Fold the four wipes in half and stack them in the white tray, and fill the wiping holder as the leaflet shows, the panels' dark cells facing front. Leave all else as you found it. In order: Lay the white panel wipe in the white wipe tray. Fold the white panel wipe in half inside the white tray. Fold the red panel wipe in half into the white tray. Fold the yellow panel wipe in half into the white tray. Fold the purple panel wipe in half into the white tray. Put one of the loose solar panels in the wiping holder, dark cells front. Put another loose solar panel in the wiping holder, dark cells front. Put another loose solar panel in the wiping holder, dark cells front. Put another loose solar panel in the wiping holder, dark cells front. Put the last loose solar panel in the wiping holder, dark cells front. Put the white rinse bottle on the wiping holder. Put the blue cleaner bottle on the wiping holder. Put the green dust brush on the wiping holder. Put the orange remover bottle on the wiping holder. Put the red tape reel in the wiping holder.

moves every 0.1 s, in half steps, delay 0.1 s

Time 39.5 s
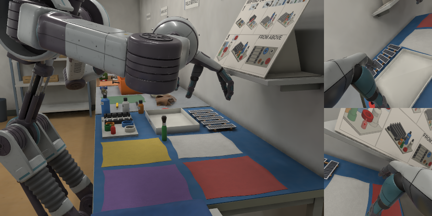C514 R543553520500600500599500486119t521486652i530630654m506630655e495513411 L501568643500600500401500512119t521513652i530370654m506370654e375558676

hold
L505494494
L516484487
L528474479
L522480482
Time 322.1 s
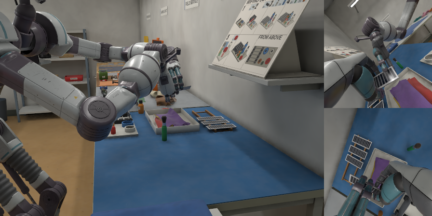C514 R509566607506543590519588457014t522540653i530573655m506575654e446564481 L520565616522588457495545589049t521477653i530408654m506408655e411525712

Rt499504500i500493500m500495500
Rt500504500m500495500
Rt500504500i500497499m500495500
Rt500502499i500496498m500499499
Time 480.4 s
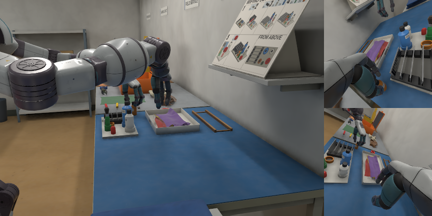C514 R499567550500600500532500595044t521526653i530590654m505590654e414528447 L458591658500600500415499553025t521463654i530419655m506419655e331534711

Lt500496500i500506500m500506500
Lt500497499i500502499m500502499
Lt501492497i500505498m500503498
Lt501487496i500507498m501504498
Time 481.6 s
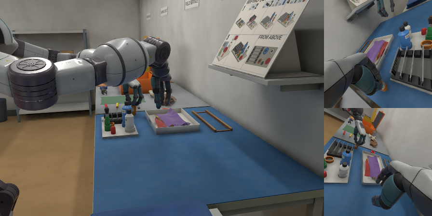C514 R499567550500600500532500595044t521526653i530590654m505590654e414528447 L458592658500600500415500553008t523455653i529431653m505423655e331534711

hold
hold
L500496500t498492498i500501500m500507497
L500490500
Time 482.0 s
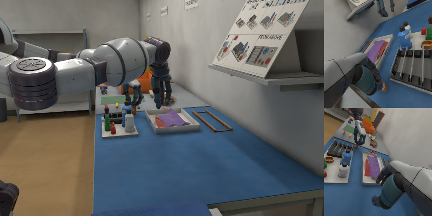C514 R499567550500600500532500595044t521526653i530590654m505590654e414528447 L458592658499600500415499553008t523456653i529431652m506423655e331534711

L500482500m500508497
L500478500m501508497
L500476500
L500476500
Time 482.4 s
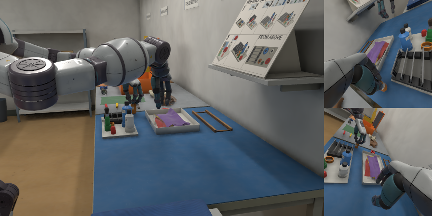C514 R499567550500600500532500595044t521526653i530590654m505590654e414528447 L458588658500600500415500553008t522455653i529432653m505423655e331532711

L500480500t497493498m501507497
L500486500t497494498
Li500499500
Lt498494498m500506498
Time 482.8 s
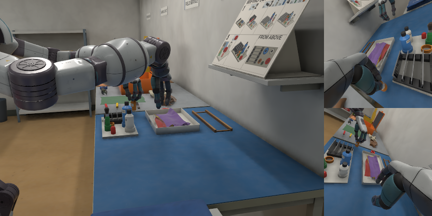C514 R499567550500600500532500595044t521526653i530590654m505590654e414528447 L458584658500600500415500553008t522456653i529432653m506423655e331532711

Lt498494498m500508497
Li500501500
L500498500t498492498
L498490499500498500500i500502500
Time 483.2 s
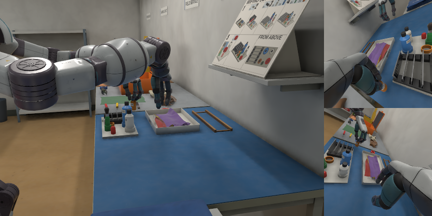C514 R499567550500600500532500595044t521526653i530590654m505590654e414528447 L458584658500600500415500553008t522456653i529431653m506423655e331532711

L498482499500496500500
L498470499502492501500t498493498m500507498
L497464497502490501500t498495498i500499500m500506498e501480506
L497460497500490500500t498497499i500497501
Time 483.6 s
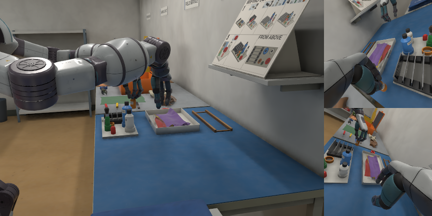C514 R499567551500600500532500595044t521526653i530590654m505590654e414528447 L458581658499600500413499550008t521456653i529433653m505423655e331530712

L497460497500492500500t499498499i500496501m501505498
L497468497502494501500t499498499
L500476497502494501500
L500488497t500495499i500501500m500506498
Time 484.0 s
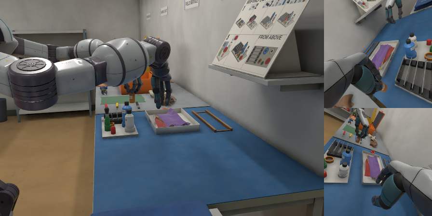C514 R499567550500600500532500595044t521526653i530590654m505590654e415529447 L457573658499600501410499545011t521457653i529429654m506423655e331527713

Lt500491498i500503499m500507497
Lt500489497i500504499
Lt499491497m501507497
L498500499t499494498i501500500m501506497
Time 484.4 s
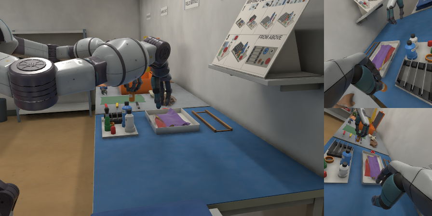C514 R499567550500600500532500595044t521526653i530590654m505590654e415529447 L457571657499600501410498543008t522456653i529432653m505423655e331527713

L493498489t498496499m501506498
L486498479i500498501
L476498463i500499500m500507497
L471498450498500499500m500506497
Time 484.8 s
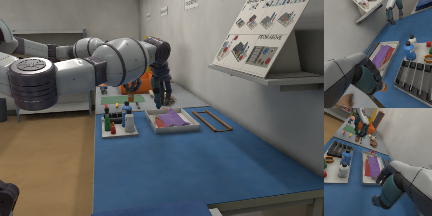C514 R499567550500600500532500595044t521526653i530590654m505590654e415529447 L456571655499600501410498543009t522456653i530431653m506423655e330527713

L467496445t499496499i500499500m500506498
L466496447m501505498
L466496447m501506498
L466498447499500502500m501505498
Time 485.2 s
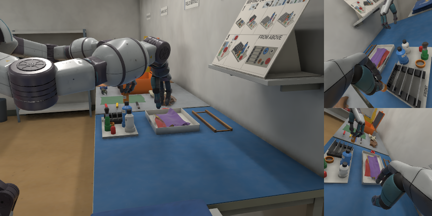C514 R499567550500600500532500595044t521526653i530590654m505590654e415529447 L448570643499600501410499543010t521457653i530430653m506424655e328526713

L466498447
L469498446
L473498445497502500500
L475498441e515506494
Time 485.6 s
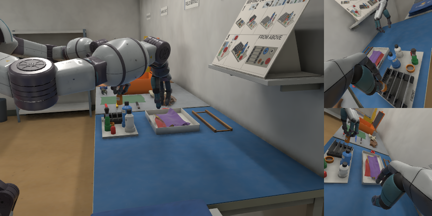C514 R499567550500600500532500595044t521526653i530590654m505590654e415529447 L442570631499600500410499543010t521457653i530430653m506424655e329528713

L482500439499500502500
L489500434
L492502434m500505498
L492500434
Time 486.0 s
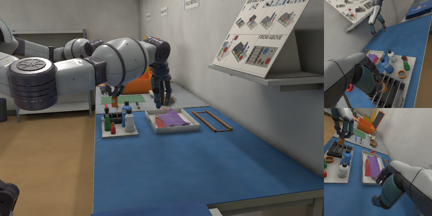C514 R499567550500600500532500595044t521526653i530590654m505590654e415529447 L438570618499600499410499543010t521457653i530430653m506424655e336532710

L490500436
L489500437
L493504442
L496506448
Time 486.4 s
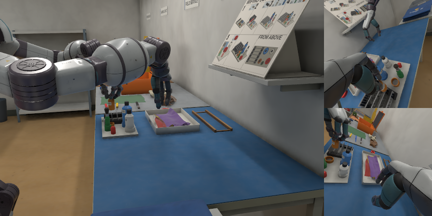C514 R499567550500600500532500595044t521526653i530590654m505590654e415529447 L436570604499600499410499543010t521457653i530430653m506424655e344538705

L500510456e532516480
L502512466
L503514474
L501516483
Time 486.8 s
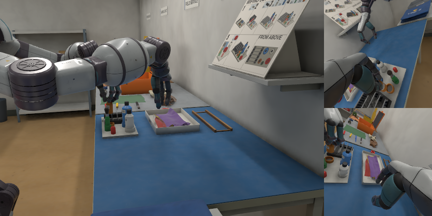C514 R499567550500600500532500595044t521526653i530590654m505590654e415528447 L436572596498600499410499543010t521457653i530430653m506424655e350542701

L500518490
L500520497
L500522500
L500522500
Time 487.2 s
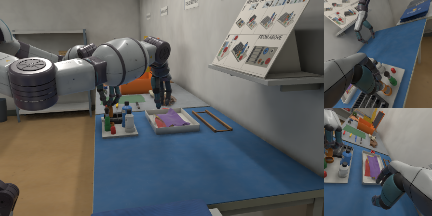C514 R499567550500600500532500595044t521526653i530590654m505590654e415528447 L436576594498600499410499543010t521457653i530430653m506424655e350544700

L500522500
L500522500
L500518500
L498512499
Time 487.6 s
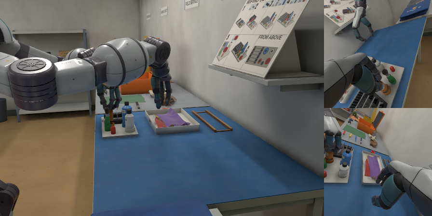C514 R499567550500600500532500595044t521526653i530590654m505590654e415528447 L436581594498600499410499543010t521457653i530430653m506424655e348546700

hold
L500502500
hold
hold
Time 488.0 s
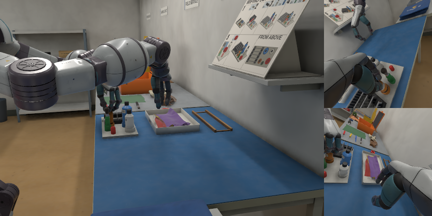C514 R499567550500600500532500595044t521526653i530590654m505590654e415528447 L436582594498600499410499543010t521457653i530430653m506424655e348546699

hold
L499502502
hold
L500504500
L500504500
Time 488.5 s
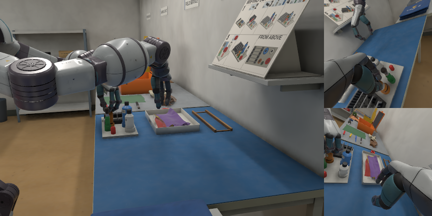C514 R499567550500600500532500595044t521526653i530590654m505590654e415528447 L436583594499600499410499543010t521457653i530430653m506424655e348546700

L500506500
L500506500
L500506500
L500506500
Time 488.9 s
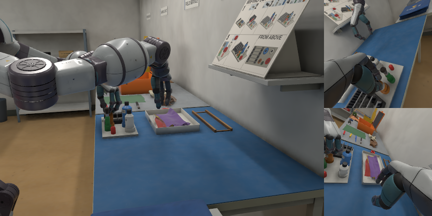C514 R499567550500600500532500595044t521526653i530590654m505590654e415528447 L436584594498600499410499543010t521457653i530430653m506424655e347547700

L500506500
hold
hold
hold
L500504500
